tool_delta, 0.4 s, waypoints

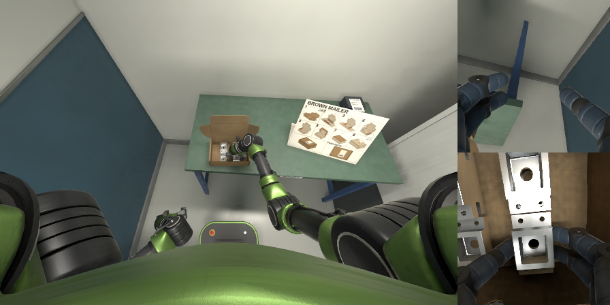R 45 896 445, 1 99 14, 100 0 -1, 33, tips 0 -26 145, 12 25 146, -12 25 146. L -252 816 113, -6 91 42, -99 0 -15, 55, tips 0 37 145, 12 -35 146, -12 -36 146. Base. Head 0 62. Camera 937, 0 88 47, 100 0 0

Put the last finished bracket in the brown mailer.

R498499518500500500485t500515495i500486495m500486495 L500500500500500500501t500500500i500500500m500500500 B500500500
